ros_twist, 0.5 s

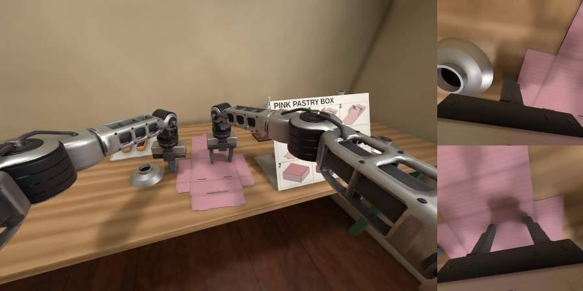R 601 -118 15, 1 0 -100, -6 -100 0, 65. L 582 76 12, 1 4 -100, -6 -100 -4, 0. Base. Camera 125 -16 414, 82 -16 -56, -19 -98 0

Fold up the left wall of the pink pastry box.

right_twist: {linear: {x: 0.000, y: 0.000, z: 0.000}, angular: {x: 0.00, y: 0.00, z: 0.00}}
right_gripper: {position: 0.065}
left_twist: {linear: {x: -0.001, y: -0.018, z: 0.019}, angular: {x: -0.04, y: 0.01, z: 0.00}}
left_gripper: {position: 0.000}
cmd_vel: {linear: {x: 0.000, y: 0.000}, angular: {z: 0.000}}
